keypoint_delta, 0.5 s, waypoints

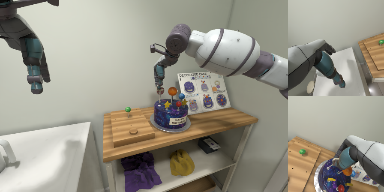R 80 163 598, -5 100 5, -17 -5 98, 0, tips 21 46 153, 25 69 154, 8 55 80. L -306 78 327, 0 100 0, 57 0 -82, 119, tips 21 14 152, 30 -130 154, 6 -130 154. Camera 401, 0 35 94, 100 0 0

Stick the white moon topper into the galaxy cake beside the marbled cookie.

R498509498502501498502501498t501510497i502490496m500500500 L500500499
